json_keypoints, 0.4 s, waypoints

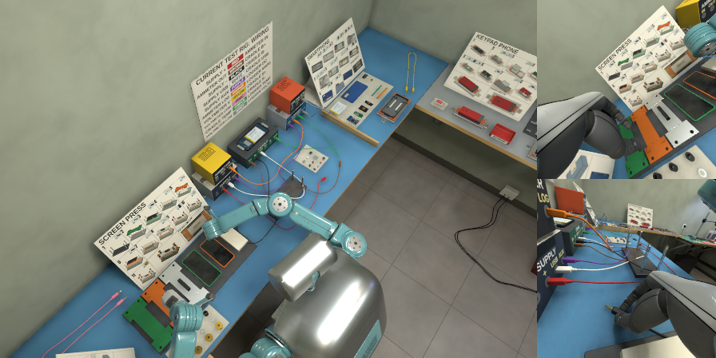R 632 -115 14, 41 -27 -87, -55 -84 0, 0, tips 16 36 124, 16 57 125, 6 43 73. L 470 309 224, 0 -3 -100, -100 -7 0, 11, tips 15 -28 124, 15 -65 126, 6 -43 74. Base. Camera 51 343 1474, 34 -41 -85, -77 -63 -1
{"right": {"points": [582.6, -82.8, 118.6, 637.9, -106.9, 14.3, 626.9, -123.7, 14.3], "thumb": [16.0, 35.6, 124.0], "index": [16.0, 57.0, 125.2], "middle": [6.3, 43.5, 73.5]}, "left": {"points": [469.4, 313.4, 343.8, 454.5, 308.4, 223.8, 485.5, 310.5, 223.9], "thumb": [15.4, -28.2, 124.3], "index": [15.2, -65.3, 125.9], "middle": [6.2, -43.3, 74.1]}, "base": [0.0, 0.0, 0.000]}

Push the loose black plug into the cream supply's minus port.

{"right": {"points": [582.6, -82.8, 118.3, 637.7, -107.0, 14.0, 626.7, -123.9, 14.0], "thumb": [16.0, 44.0, 122.0], "index": [17.6, 50.7, 123.2], "middle": [6.3, 43.5, 69.1]}, "left": {"points": [469.7, 313.3, 343.8, 454.7, 308.4, 223.9, 485.8, 310.5, 224.0], "thumb": [15.6, -28.0, 124.1], "index": [15.1, -65.8, 125.5], "middle": [6.0, -43.5, 73.9]}}
